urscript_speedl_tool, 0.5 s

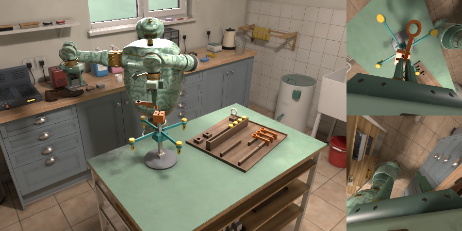R -589 629 1614, 0 100 2, -98 0 20, 60. L -92 576 1226, 1 100 0, 14 0 99, 7. Base. Camera 904, 0 47 88, 100 1 0

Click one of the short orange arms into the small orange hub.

speedl(in_tool([0.000, 0.000, 0.000, 0.00, 0.00, 0.00]), a=5) # right
rq_move(116) # right
speedl(in_tool([0.001, -0.001, 0.014, 0.00, 0.01, 0.00]), a=5) # left
rq_move(254) # left
set_base([0.000, 0.000, 0.000])
